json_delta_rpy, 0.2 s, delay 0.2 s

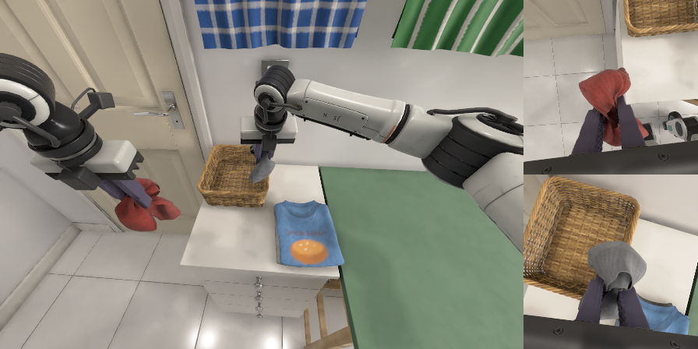R 592 -3 969, 35 8 -93, 9 -99 -5, 19. L 408 269 1007, 18 0 -98, -1 -100 0, 19. Base. Head 0 45. Camera 152 0 1345, 71 0 -71, 0 -100 0

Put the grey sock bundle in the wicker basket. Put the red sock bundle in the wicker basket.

{"right": {"position": {"x": 11.2, "y": 13.6, "z": -9.5}, "rotation": {"roll": 1.0, "pitch": -0.5, "yaw": -1.8}}}
